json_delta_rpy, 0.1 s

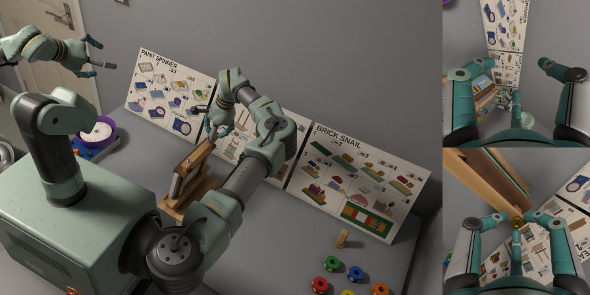R 597 -4 299, 2 20 -98, 99 16 5, 33, tips 0 -25 146, 21 12 146, -21 13 146. L 507 360 502, 81 -14 -58, 56 51 66, 82, tips 0 49 147, 42 -24 147, -42 -24 147. Camera -224 -400 1129, 65 29 -70, 46 -88 7

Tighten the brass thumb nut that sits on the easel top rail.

{}
